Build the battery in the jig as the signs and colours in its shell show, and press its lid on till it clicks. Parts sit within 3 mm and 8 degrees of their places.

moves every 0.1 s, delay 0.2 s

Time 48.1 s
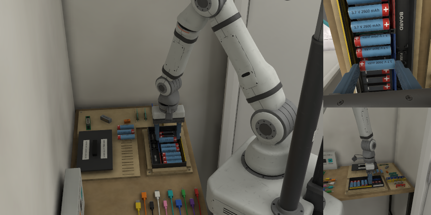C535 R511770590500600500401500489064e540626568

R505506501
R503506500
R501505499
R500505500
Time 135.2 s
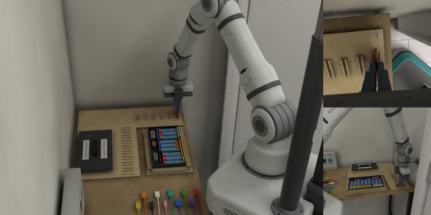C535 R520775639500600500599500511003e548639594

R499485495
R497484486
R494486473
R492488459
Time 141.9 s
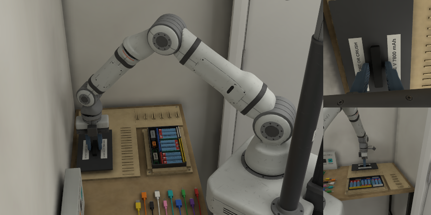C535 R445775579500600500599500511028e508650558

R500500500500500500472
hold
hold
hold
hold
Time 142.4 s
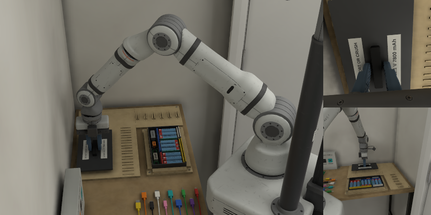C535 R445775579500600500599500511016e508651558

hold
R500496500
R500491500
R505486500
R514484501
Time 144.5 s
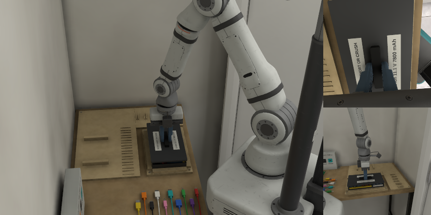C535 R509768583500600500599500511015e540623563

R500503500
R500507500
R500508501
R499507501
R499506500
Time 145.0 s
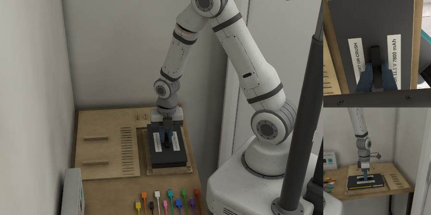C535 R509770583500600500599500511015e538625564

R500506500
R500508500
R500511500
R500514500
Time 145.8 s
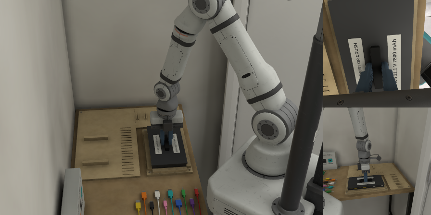C535 R509771583500600500599500511016e537626565

hold
R500509500
R500504500
R500500500
R500497500
hold
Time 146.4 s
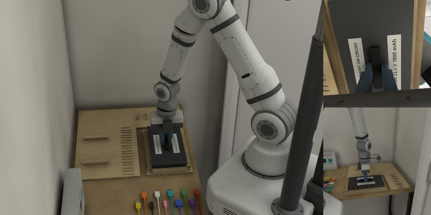C535 R509771583500600500599500511015e538626564

hold
R500497500
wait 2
R500499500
R500501500
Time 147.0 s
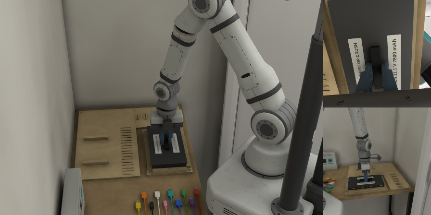C535 R509771583500600500599500511015e538625564

hold
hold
R500500499500500500529
hold
hold
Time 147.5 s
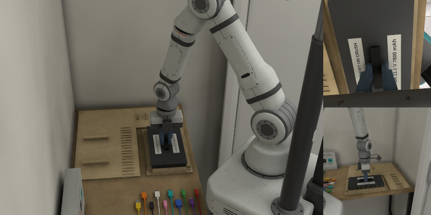C535 R509771583500600500599500511015e537626565

hold
hold
R501500500
R501497500
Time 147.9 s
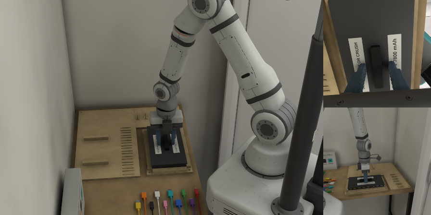C535 R509771583500600500599500511044e537626564

R501490500
R501480500
R502471500
R507464501
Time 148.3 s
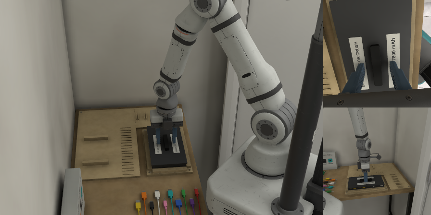C535 R509767583500600500599500511044e541623563

R514460501
R520463501
R522470501
R518479502
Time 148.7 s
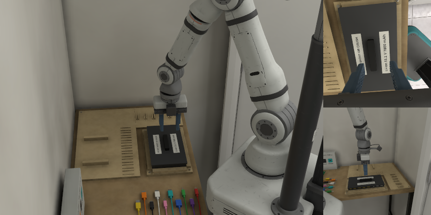C535 R514752584500600500599500511044e555614555

R513487502
R507493501
R503497500
hold
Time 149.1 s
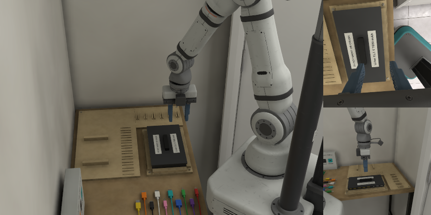C535 R520745584500600500599500511044e563611551

hold
hold
hold
hold
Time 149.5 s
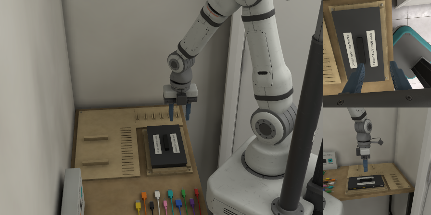C535 R520745584500600500599500511044e563610551

hold
hold
hold
hold
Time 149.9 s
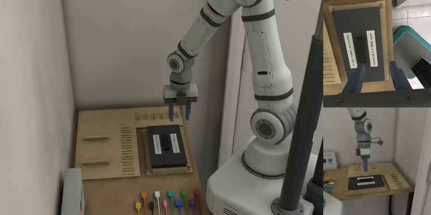C535 R520745584500600500599500511044e563610551

done
